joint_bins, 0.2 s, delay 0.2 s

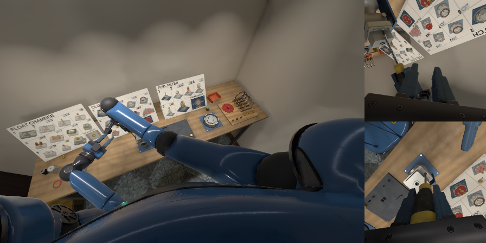R joints -46 50 51 -1 -102 69, 514 227 270, 0 -1 -100, 39 92 -1, 30. L joints 46 -5 109 71 -82 -108, 484 338 276, 82 -49 -28, 56 62 55, 28. Torso joints 842. Base. Camera 98 -14 914, 53 -11 -84, -21 -98 0

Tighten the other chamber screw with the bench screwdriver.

128 128 128 129 128 208 1 128 128 128 128 128 128 77 128 128 128 128
